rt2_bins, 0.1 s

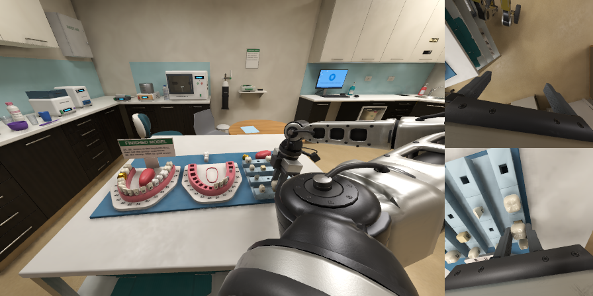R 141 -539 916, 11 8 -99, -62 79 0, 28. L 377 298 1241, 0 0 -100, 0 100 0, 110. Base. Head -58 28. Camera 88 -78 1287, 47 -75 -47, -85 -53 0

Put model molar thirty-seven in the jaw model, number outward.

0 130 127 141 128 128 133 255 128 128 128 128 128 128 0 128 128 128 128 128
